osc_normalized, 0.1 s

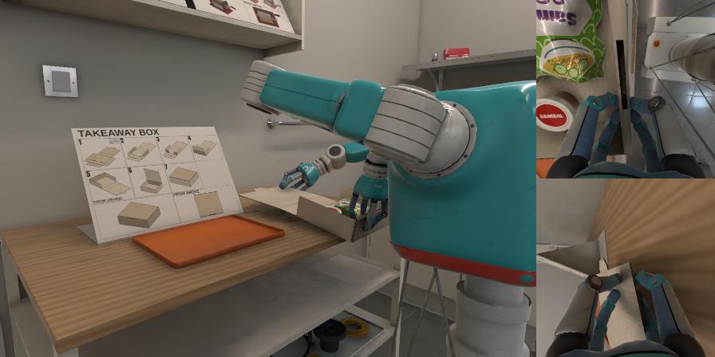R 660 -38 51, 41 76 -50, -70 -8 -71, 18, tips 0 -14 124, 15 0 124, 0 17 124, -20 0 124. L 270 50 28, 18 1 -98, -66 -74 -12, 11, tips 0 12 122, 14 0 122, 0 -13 122, -13 0 122. Base. Camera -218 758 275, 76 -63 -16, -64 -77 0

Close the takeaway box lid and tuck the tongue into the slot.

[0.000, 0.000, 0.000, 0.000, 0.000, 0.000, 0.81, 0.000, 0.009, -0.005, -0.013, 0.000, -0.009, 0.000, -0.014, -0.008, 0.017, 0.000, -0.008, 0.000, 0.000, 0.000, 0.000, 0.000, 0.000, 1.00, 0.000, 0.000, 0.000, 0.000, 0.000, 0.000, 0.000, 0.000, 0.000, 0.000, 0.000, 0.000, 0.000, 0.000, 0.000]
